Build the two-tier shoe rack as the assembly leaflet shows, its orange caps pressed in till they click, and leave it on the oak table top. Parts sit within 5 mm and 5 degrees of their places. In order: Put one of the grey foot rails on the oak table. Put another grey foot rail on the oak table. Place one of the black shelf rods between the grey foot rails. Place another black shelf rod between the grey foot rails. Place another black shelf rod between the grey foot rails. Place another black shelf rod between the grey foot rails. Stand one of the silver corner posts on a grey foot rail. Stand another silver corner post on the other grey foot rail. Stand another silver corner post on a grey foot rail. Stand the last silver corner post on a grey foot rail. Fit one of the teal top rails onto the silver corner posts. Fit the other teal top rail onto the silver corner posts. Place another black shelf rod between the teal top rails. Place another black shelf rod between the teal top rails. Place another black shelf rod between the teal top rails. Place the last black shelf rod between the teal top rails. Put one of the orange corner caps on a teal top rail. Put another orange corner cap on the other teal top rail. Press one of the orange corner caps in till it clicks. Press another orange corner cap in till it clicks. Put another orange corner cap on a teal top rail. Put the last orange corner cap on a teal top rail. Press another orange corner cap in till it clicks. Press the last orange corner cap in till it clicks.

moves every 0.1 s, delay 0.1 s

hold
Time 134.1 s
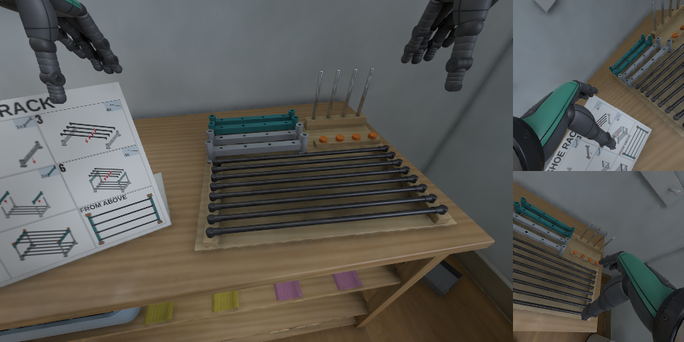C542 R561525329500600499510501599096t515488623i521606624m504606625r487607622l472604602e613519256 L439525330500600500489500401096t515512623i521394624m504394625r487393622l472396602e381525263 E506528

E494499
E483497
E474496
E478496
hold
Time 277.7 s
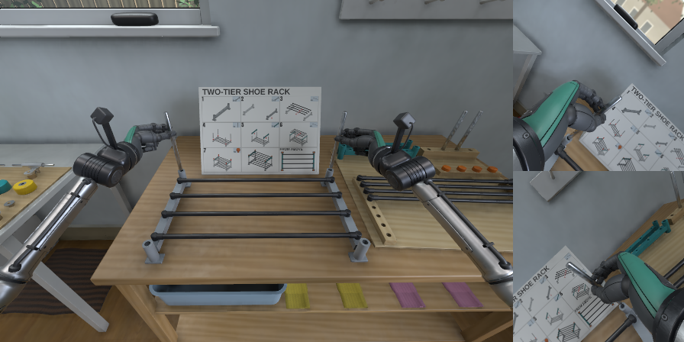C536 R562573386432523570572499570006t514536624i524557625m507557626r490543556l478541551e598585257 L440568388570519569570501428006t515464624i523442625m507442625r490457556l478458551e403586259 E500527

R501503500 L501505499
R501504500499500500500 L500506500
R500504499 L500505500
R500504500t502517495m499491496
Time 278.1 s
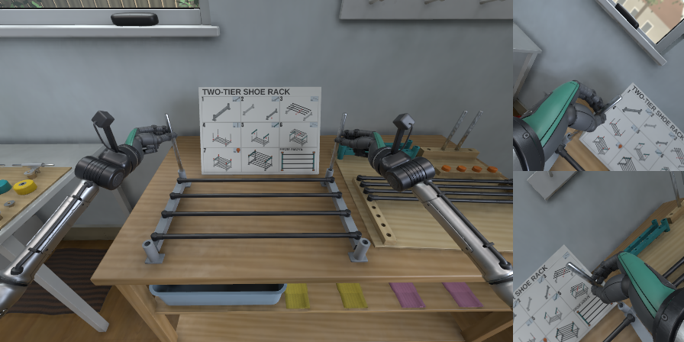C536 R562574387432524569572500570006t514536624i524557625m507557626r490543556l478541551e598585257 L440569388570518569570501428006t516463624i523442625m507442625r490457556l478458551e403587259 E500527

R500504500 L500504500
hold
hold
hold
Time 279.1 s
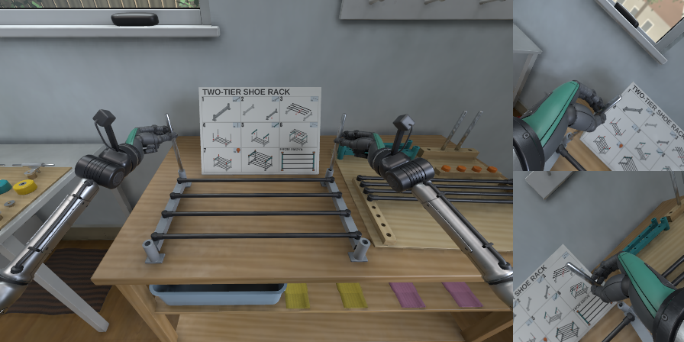C536 R562574387432524569571501570006t515536625i524557626m506557626r490543556l478541551e598585257 L440569388570520569570501428006t515463624i523442625m507442625r490457556l478458551e403587259 E500527

R501499502498500501500
R501498501498500501500 L500497500
R502498501498500501500
R501497501498500501500
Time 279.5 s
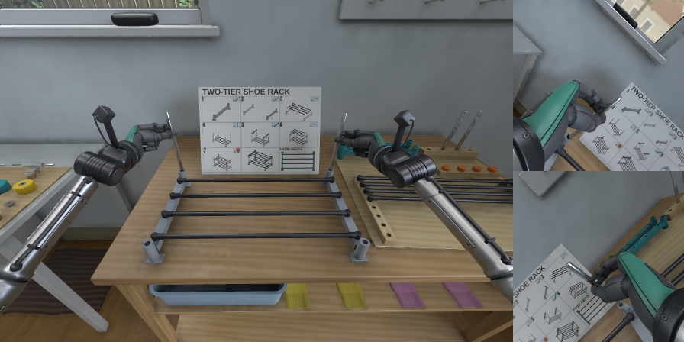C536 R563574387432525568571504570006t515536625i524557626m506557626r490543556l478541551e599584258 L441567388570520568570501428006t515463624i523442625m507442625r490457556l478458551e403586259 E500527

R501495501t503517494
R500494500
R500496500
R500497500
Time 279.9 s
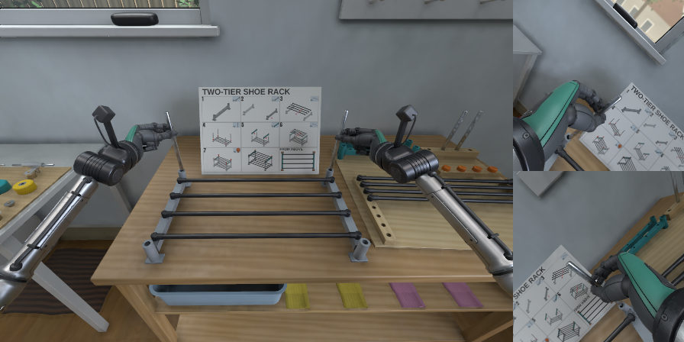C536 R563573388431526568571506570006t515536625i524557626m506557626r490543556l478541551e599583259 L441567388570520568570501428006t515463624i523442625m507442625r490457556l478458551e403586259 E500527

hold
hold
hold
R499501498500500499500 L499501500500500501500
R498502497501500498500 L498502500
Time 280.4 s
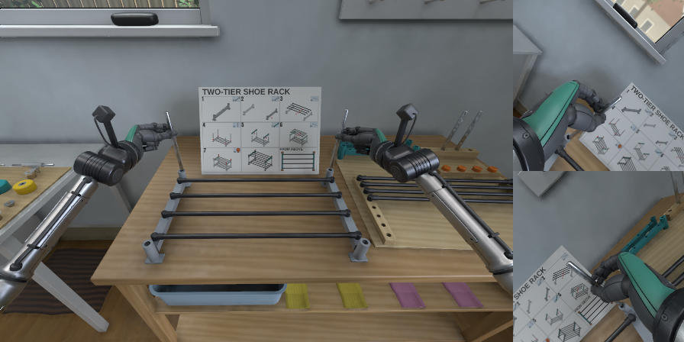C536 R563572388431526568571506570006t515536625i524557626m506557626r490543556l478541551e599583259 L441567388570520568570501428006t515463624i523442625m507442625r490457556l478458551e403586259 E500527

R498502497
R498502497502500499500
R499503498
R500504499
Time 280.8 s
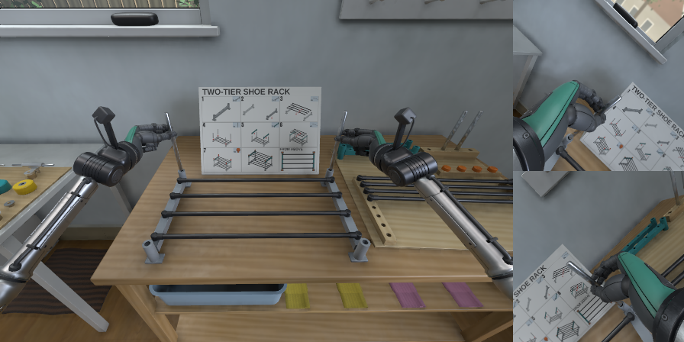C536 R562574387432526569572503570006t515536625i524557626m506557626r490543556l478541551e599584257 L440568388570521568570502428006t515463624i523442625m507442625r490457556l478458551e403586259 E500527

R500505500
R500505500
hold
hold
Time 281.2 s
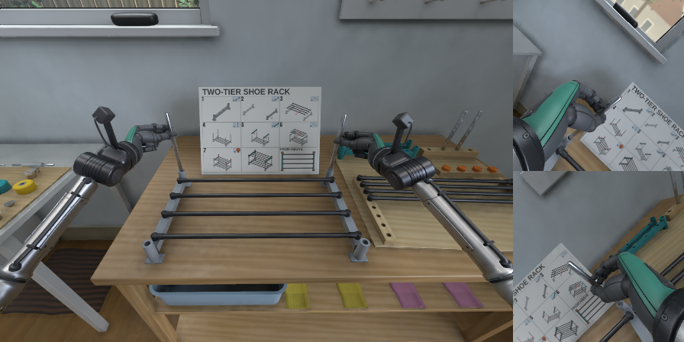C536 R562575387432526569572503570006t515536625i524557626m506557626r490543556l478541551e598585257 L440568388570521568570502428006t515463624i523442625m507442625r490457556l478458551e403586259 E500527

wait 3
R500504499499500499500 L500502500
R500507499 L500504499
R500506499 L500506499
L500505500
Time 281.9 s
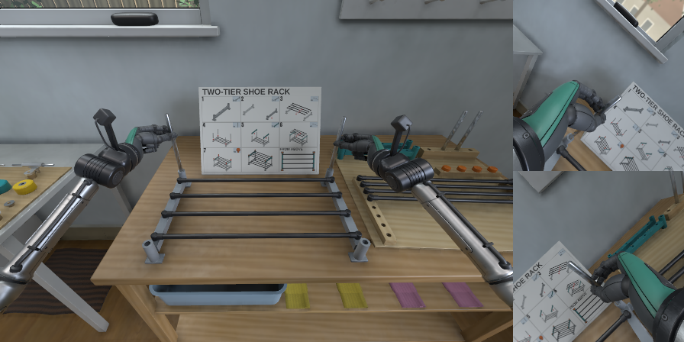C536 R562578386432527568572503570006t515536625i524557626m506557626r490543556l478541551e598585257 L440569388570521568570502428006t515463624i523442625m507442625r490457556l478458551e403587259 E500527

L500503500
hold
hold
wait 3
R500502499t502513496i499493498m499493497 L500504500t500488496i500505498m499507497
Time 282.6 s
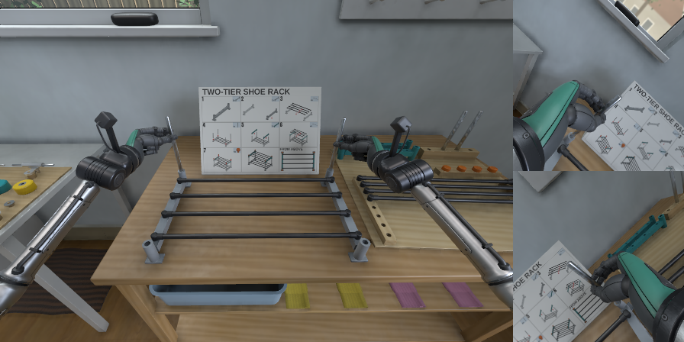C536 R562578386432527568572503570006t515536625i524557626m506557626r490543556l478541551e598585257 L440570388570521568570502428006t515463624i523442625m507442625r490457556l478458551e403587259 E500527

R500504499t501505499i500498499m500498499 L500508500t500496499i500502500m500503499
R500506500t500499500i500501500m500501500 L500511499t500501500i500499500m500499500
R500505500t500499500 L500510499t500501500i499499500m500499500e499500498
Rt500498500i499502500m500502500 Lt500501500i500498500m500498500e498499499
